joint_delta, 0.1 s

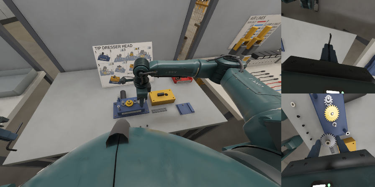R joints 78 28 -89 106 -101 89 -7, 408 -69 975, 0 0 -100, 100 -9 0, 50. L joints 91 103 -89 129 -89 91 -154, 276 422 1048, 0 0 -100, -1 100 0, 4. Torso joints 474. Base. Head -10 50. Camera 105 -13 1398, 63 -11 -77, -17 -99 0

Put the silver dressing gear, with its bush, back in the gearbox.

R499442502411494490487490 L500501500501500500500497 B500500500 E500500
